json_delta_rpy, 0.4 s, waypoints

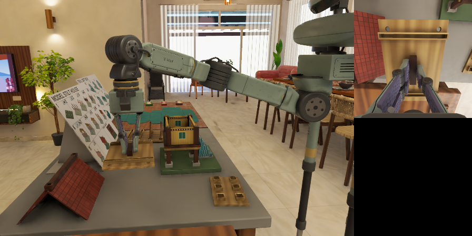R 844 223 152, 0 0 -100, -100 -6 0, 13. Base. Camera 762 872 384, -7 -97 -24, -100 7 -2

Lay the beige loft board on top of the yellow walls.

{"arm": {"position": {"x": -49.9, "y": -78.8, "z": 44.1}, "rotation": {"roll": 0.2, "pitch": 0.2, "yaw": -0.9}, "grip": 0.06}, "base": {"forward": 0.0, "left": -0.1, "turn_left": 0.0}}
